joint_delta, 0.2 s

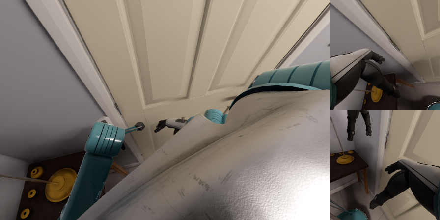R joints -44 37 -4 131 32 -33 31, 225 -197 264, 0 52 -86, 100 0 0, 96, tips 15 -12 123, 21 106 124, 4 106 125. L joints 20 -3 -59 112 -17 -104 54, 344 -42 346, 0 0 -100, -100 0 0, 96, tips 15 12 123, 21 -106 124, 4 -106 125. Torso joints 532. Base. Head -43 57. Camera 68 -47 835, 40 -37 -84, -68 -74 0

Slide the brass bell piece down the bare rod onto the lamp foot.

R497501503506498499503500 L522510483504520487523500 T487 B500500500
